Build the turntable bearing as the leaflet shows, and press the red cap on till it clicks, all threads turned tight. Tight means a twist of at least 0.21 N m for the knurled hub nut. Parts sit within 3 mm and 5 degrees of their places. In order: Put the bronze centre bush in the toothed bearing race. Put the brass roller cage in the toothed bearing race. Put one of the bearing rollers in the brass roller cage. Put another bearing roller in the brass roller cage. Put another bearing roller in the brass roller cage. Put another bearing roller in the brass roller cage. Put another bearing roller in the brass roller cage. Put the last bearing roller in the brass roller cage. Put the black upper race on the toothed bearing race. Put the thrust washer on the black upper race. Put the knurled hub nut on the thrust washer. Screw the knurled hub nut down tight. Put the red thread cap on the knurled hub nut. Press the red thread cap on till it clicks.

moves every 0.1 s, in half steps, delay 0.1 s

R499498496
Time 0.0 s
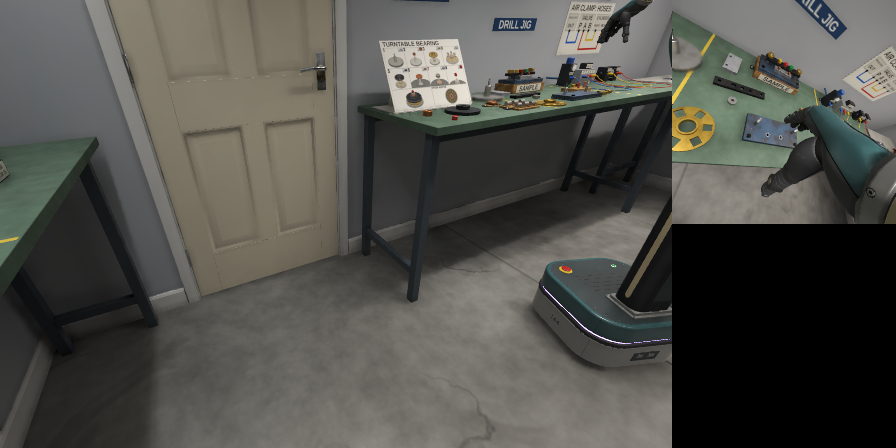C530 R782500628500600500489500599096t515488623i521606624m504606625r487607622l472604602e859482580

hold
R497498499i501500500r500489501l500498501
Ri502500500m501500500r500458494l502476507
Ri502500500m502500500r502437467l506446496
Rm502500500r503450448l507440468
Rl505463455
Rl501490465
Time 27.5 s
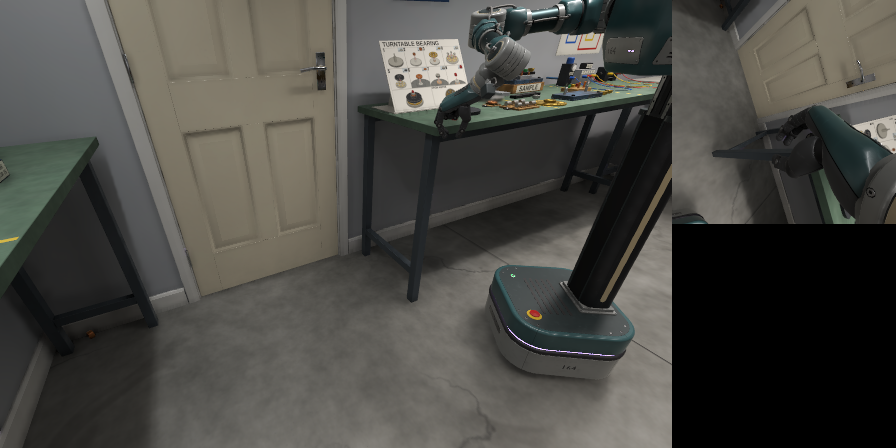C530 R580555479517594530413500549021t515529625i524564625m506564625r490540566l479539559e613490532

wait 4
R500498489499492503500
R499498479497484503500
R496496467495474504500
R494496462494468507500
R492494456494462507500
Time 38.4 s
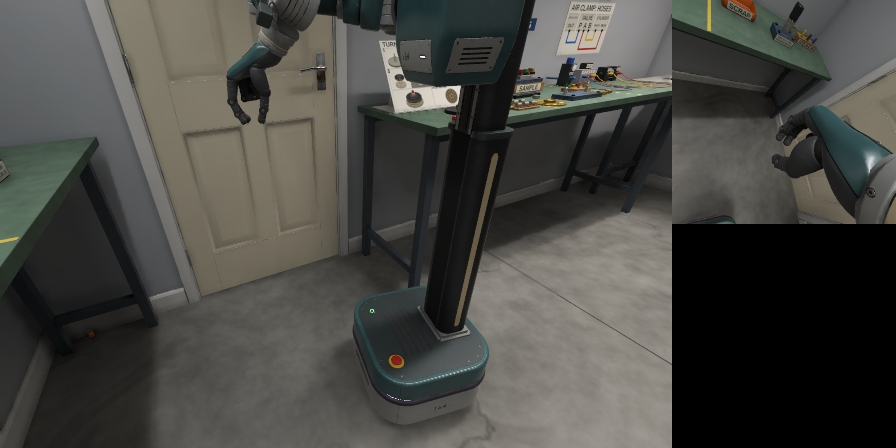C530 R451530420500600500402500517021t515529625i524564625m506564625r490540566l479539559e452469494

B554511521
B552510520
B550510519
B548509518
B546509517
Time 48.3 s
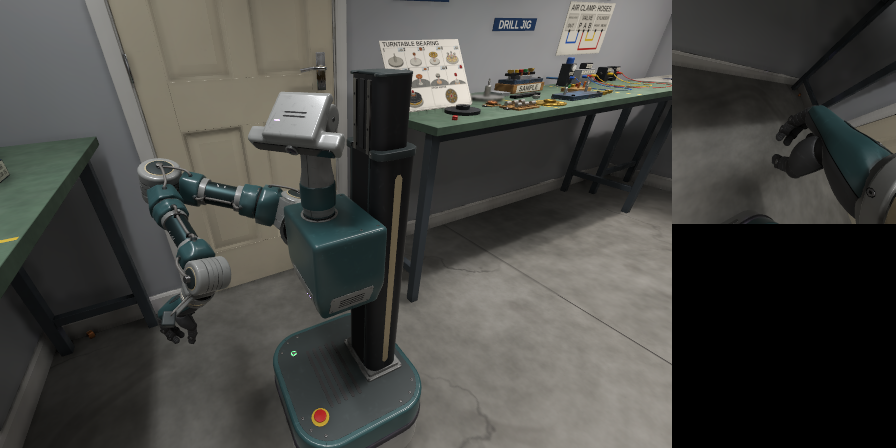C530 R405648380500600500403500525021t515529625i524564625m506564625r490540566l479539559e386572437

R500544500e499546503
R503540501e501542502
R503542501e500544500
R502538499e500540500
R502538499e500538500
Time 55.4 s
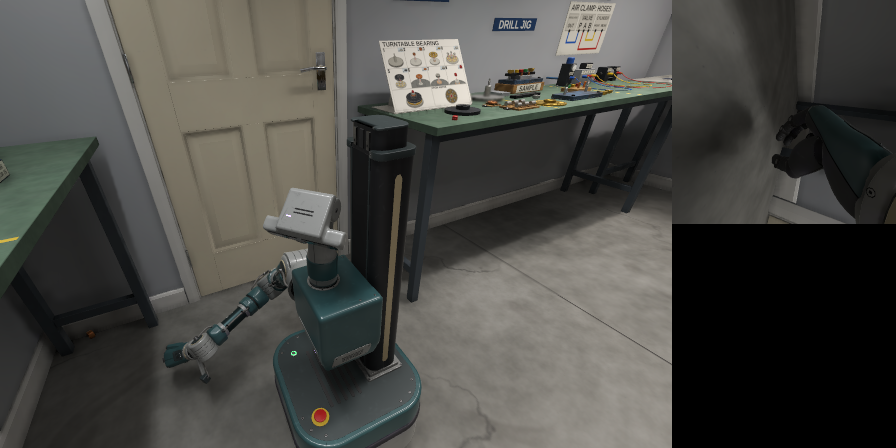C530 R343753448467567566410500456021t515529625i524564625m506564625r490540566l479539559e431699489

hold
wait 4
R500496500
hold
hold
hold
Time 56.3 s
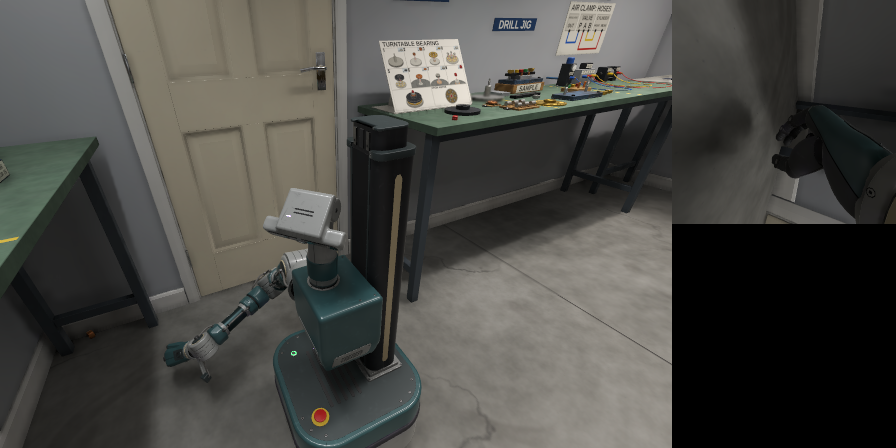C530 R343752448467567567410500456021t515529625i524564625m506564625r490540566l479539559e432699490

B501500500
B505497500
B512492500
B521485501
B530479501
B537474501
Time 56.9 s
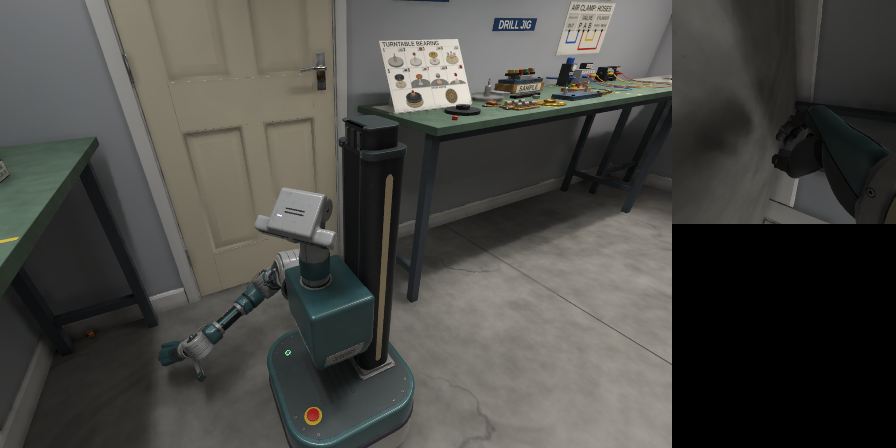C530 R336752449467567567410500456021t515529625i524564625m506564625r490540566l479539559e427699490

B544470501
B549466502
B553463502
B556460502
B559459501
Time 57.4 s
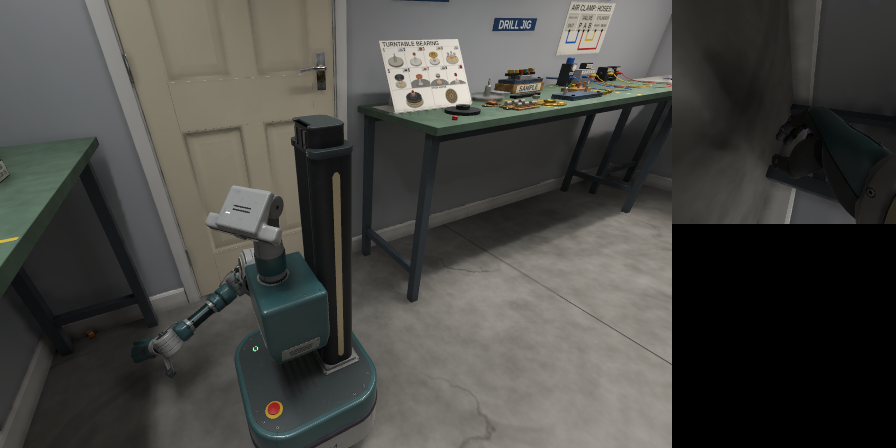C530 R307752453467567566410500455021t515529625i524564625m506564625r490540566l479539559e399699494

B561458501
B560459501
B558460502
B555462502
B552464502
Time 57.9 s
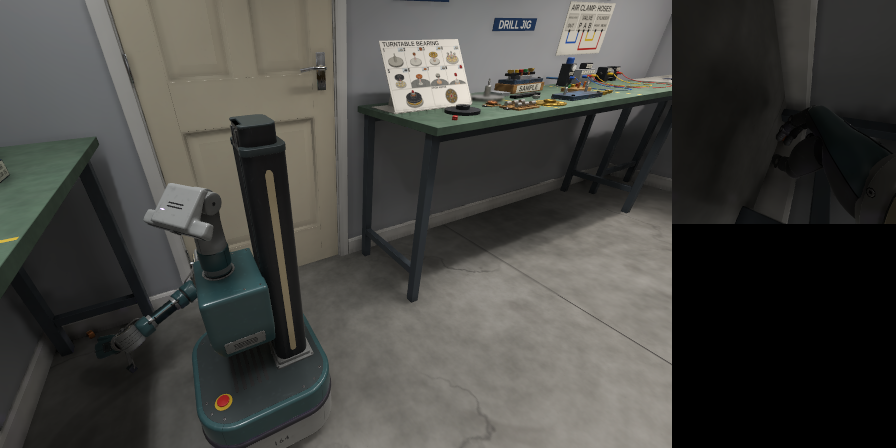C530 R271752458467567566411500455021t515529625i524564625m506564625r490540566l479539559e362699500

B547467501
B541471501
B534476501
B527482501
B518487501
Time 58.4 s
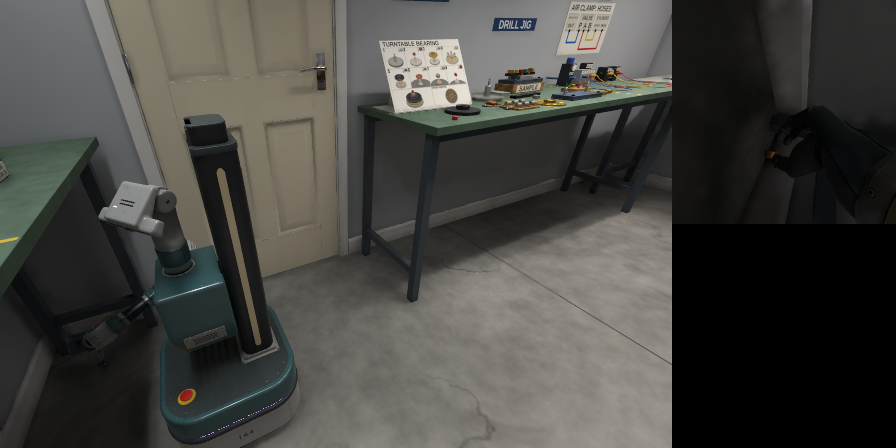C530 R244752461466567566411500455021t515529625i524564625m506564625r490540566l479539559e334699504

B510493500
hold
hold
hold
hold
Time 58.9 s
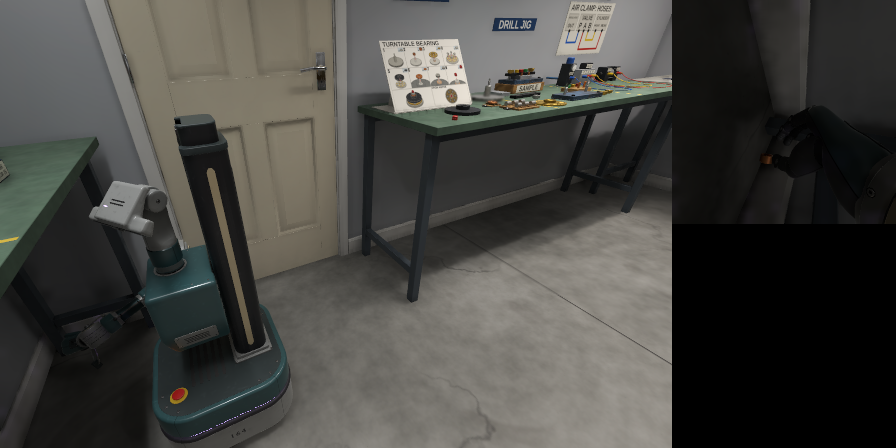C530 R240752461466567566411500455021t515529625i524564625m506564625r490540566l479539559e328699504

hold
hold
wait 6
R503498501
hold
hold
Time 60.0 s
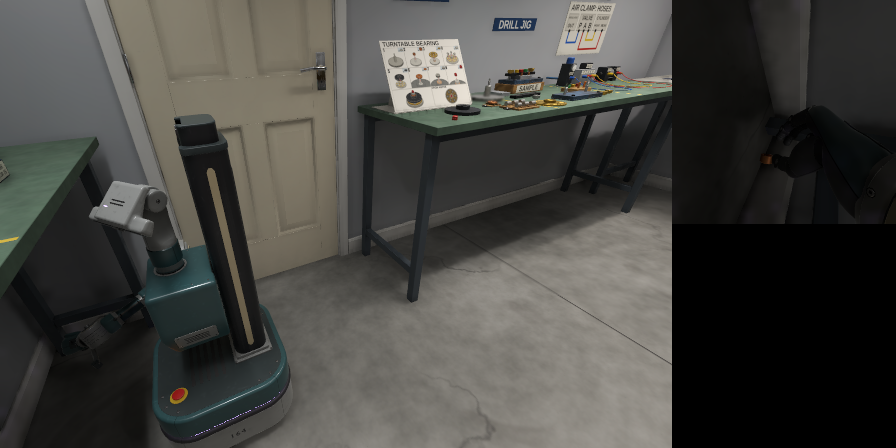C530 R240752461466567566411500455021t515529625i524564625m506564625r490540566l479539559e328699504

hold
Rt500499500i500503501
Rt500491501i499513502m499492494
Rt500477502i497526502m499482477
Rt500467500i493532499m500480461
Rt501473498i494524497m501490464
Rt500481496i495515496m501499476
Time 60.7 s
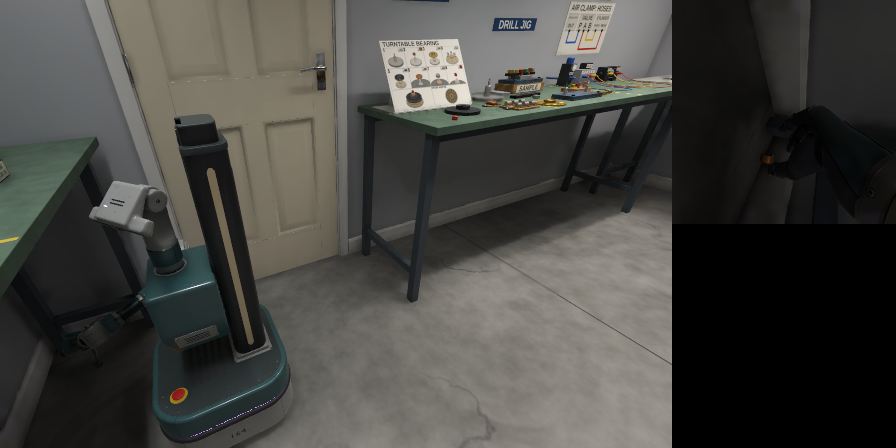C530 R240752462466567566411500455046t515507627i520591628m505546601r490540566l479539559e328699505

Rm500500489
Rm500499494
Rm500499497
hold
hold
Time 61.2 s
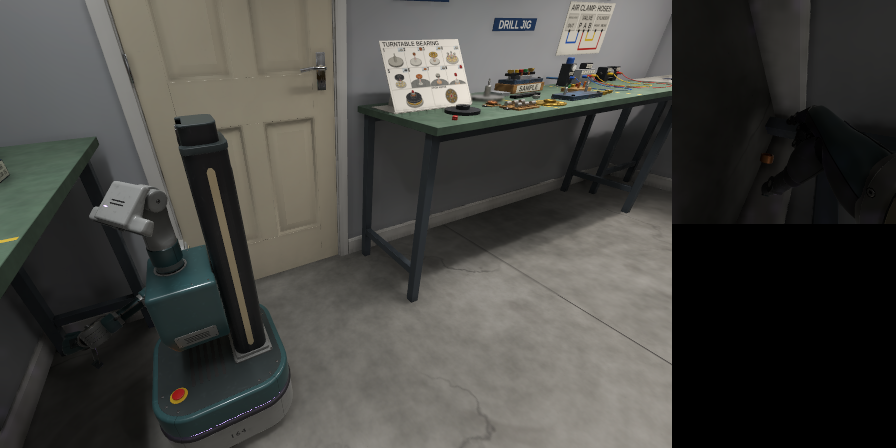C530 R240752462466567566411500455071t515488623i515606624m506543574r490540566l479539559e328699505

hold
R492508514504496500500t500509501i499497501
R484516525509490501500t500515502i499491502
R481522535511486502500t500516501i500488501
R481524535511486502500t500514500i500488500
R480526538511486502500t500512500i500490500
R477524536511486502500t500511500i500488500
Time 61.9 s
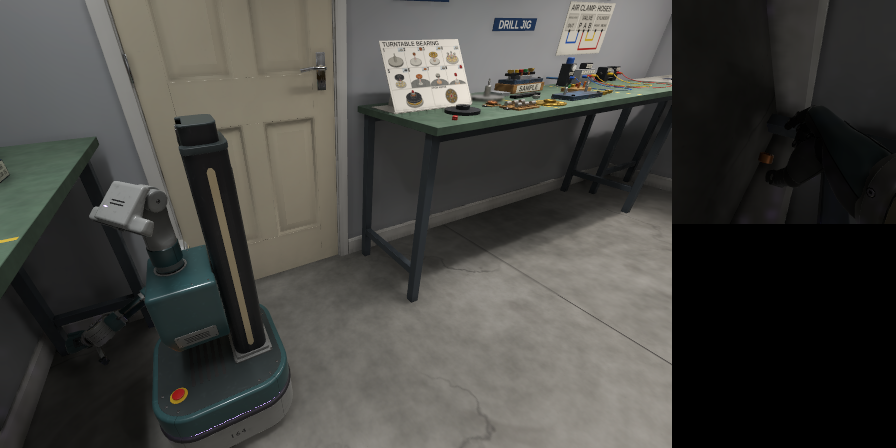C530 R236756468460562568415503448047t515506624i515592625m506543574r490540566l479539559e328697507

R477520536510488503500t500507500i500487500
R479518534508492503500t500504500
R479516529t500502500
R479514525503496501500t501504500i501495500m500500499
R481510522t500499500i500499500m500501500
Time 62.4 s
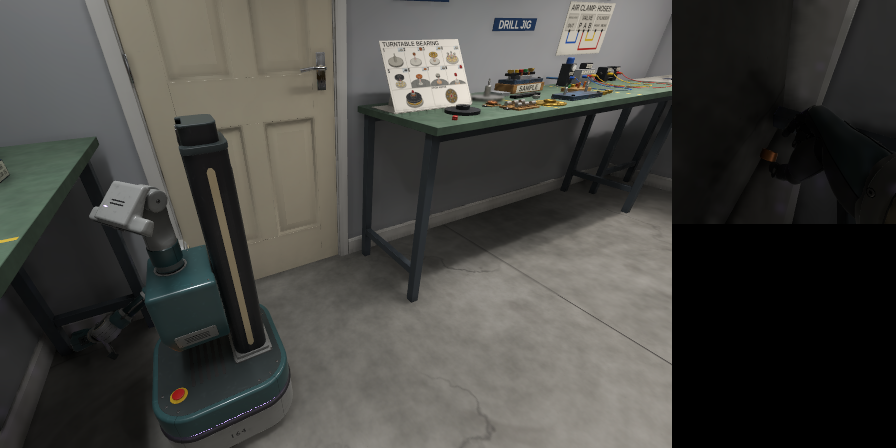C530 R231762477453556569419505441029t515517624i515577625m506543574r490540566l479539559e327696508

R484508521t500504499i500494499
R490504512t500499500i500501500m500500501
Ri500502500
hold
hold
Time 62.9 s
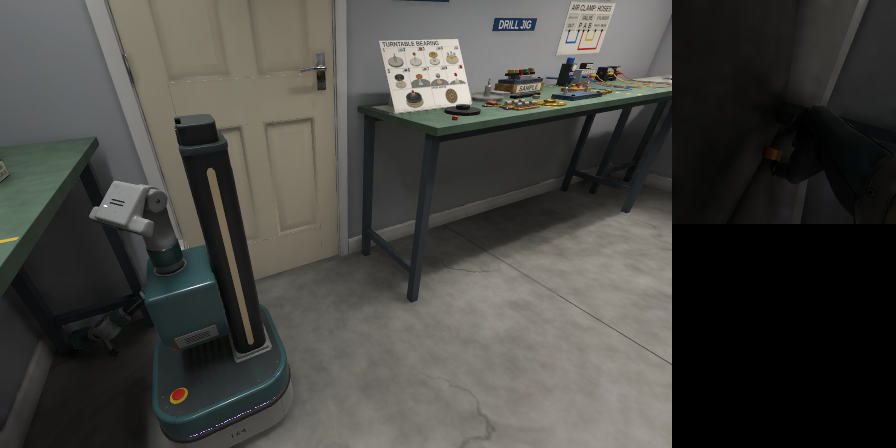C530 R227764481453556568420506440026t515518624i515575625m506544575r490540566l479539559e327696508

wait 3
R501500502
R500502506
R499502509
R497502510
R497502510498502501500
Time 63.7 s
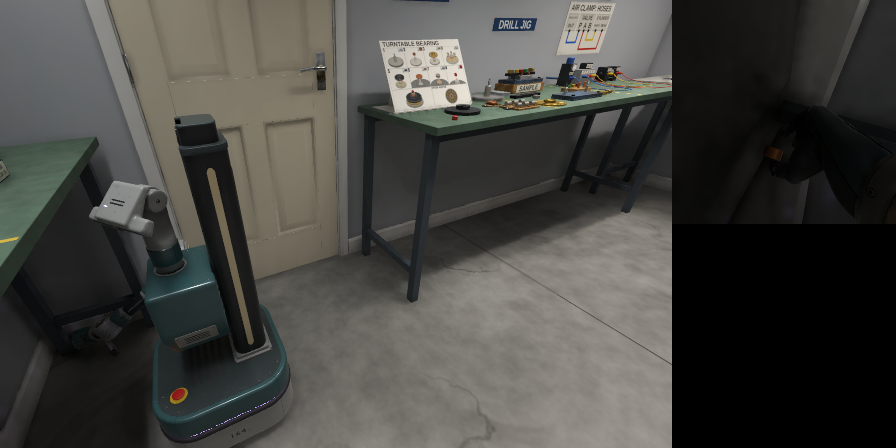C530 R227765481452556568420506440027t515518624i515576625m506544575r490540566l479539559e327696508

R495504510
R495504510
R495502508
R495500508
R495500508
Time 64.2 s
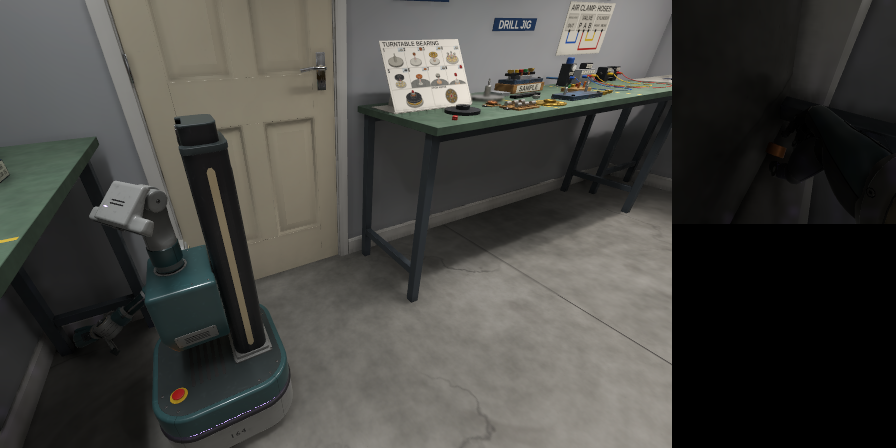C530 R226766484453556568420505440027t515518624i515576625m506544575r490540566l479539559e327696508

R493500509
R492500507
R492500507
R492502507
R492500507
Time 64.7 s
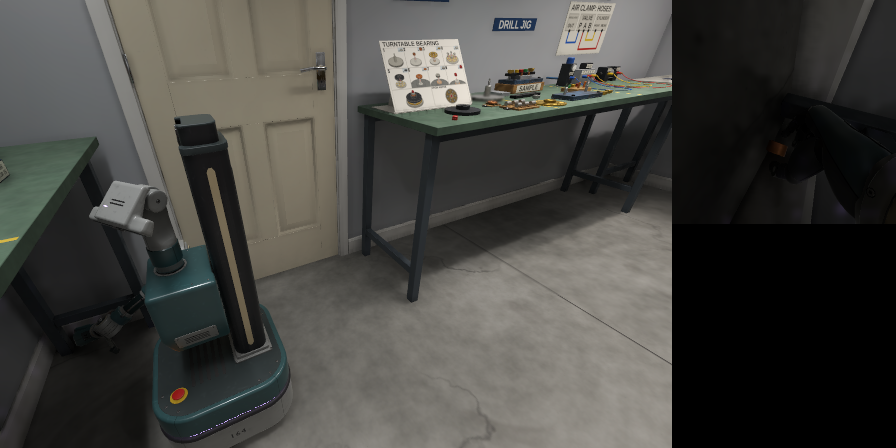C530 R224767486453556568420505441027t515518624i515576625m506544575r490540566l479539559e326696507

R491500505
R492500507
R492500507
R494500507
hold
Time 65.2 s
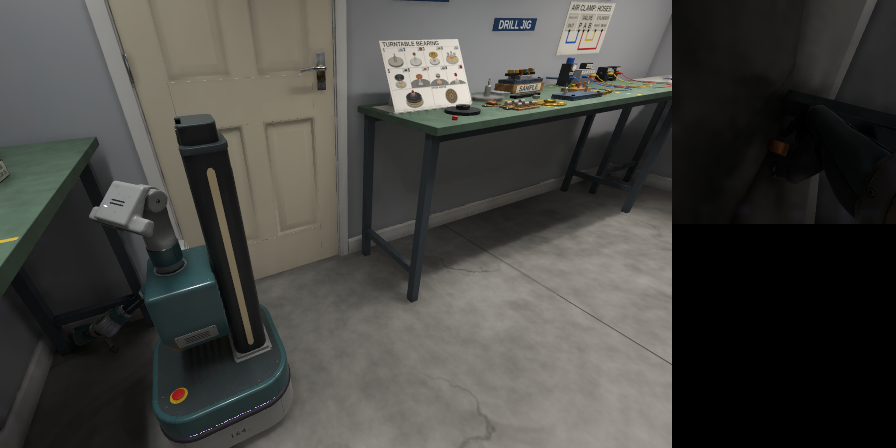C530 R222767488453556568420505441027t515518624i515576625m506544575r490540566l479539559e325696507

hold
hold
Rt500505500i500496500
hold
Rt500505500i500496500
Rt500504500i500496500
